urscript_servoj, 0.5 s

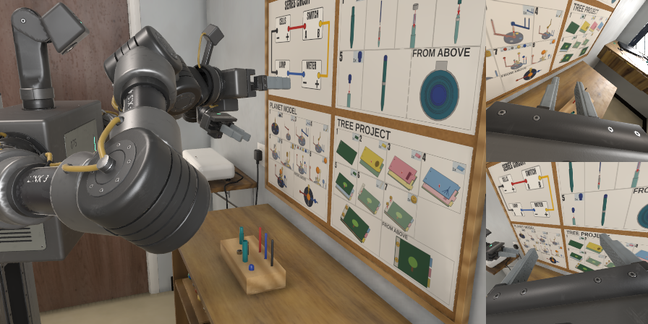R joints 97 44 -48 137 -63 -29 -52, 508 -103 486, 73 68 -7, 68 -72 13, 110. L joints 46 64 -7 138 -66 -6 -63, 496 271 319, 70 -62 -35, -62 -77 13, 28. Torso joints 671. Camera 424 -907 540, 6 97 -24, 100 -6 -1
servoj([1.6941, 0.7718, -0.8323, 2.3842, -1.0997, -0.5007, -0.9012]) # right
rq_move(0) # right
servoj([0.8098, 1.1161, -0.1247, 2.4041, -1.1556, -0.0981, -1.0957]) # left
rq_move(189) # left
set_torso([0.671])

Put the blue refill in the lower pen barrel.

servoj([1.7011, 0.7701, -0.8322, 2.3816, -1.1027, -0.4960, -0.8973]) # right
servoj([1.4341, 1.0350, -0.8755, 2.5133, -1.2672, -0.3660, -0.6262]) # left
set_torso([0.669])
